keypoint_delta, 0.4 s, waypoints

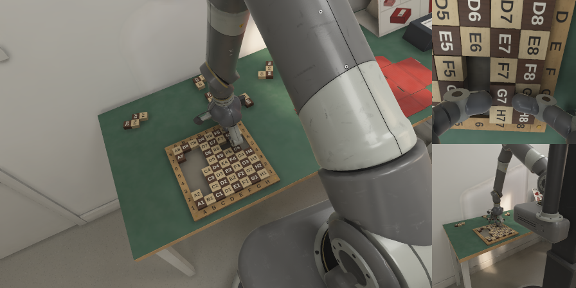R -44 749 534, 1 100 1, -41 0 91, 22, tips 0 -26 158, 30 108 170, 0 19 161, -30 94 177. Base. Camera 775, -10 83 55, 99 12 0

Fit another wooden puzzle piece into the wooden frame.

R503477511509500477489500521t500488500i500507495m500515500r500517491
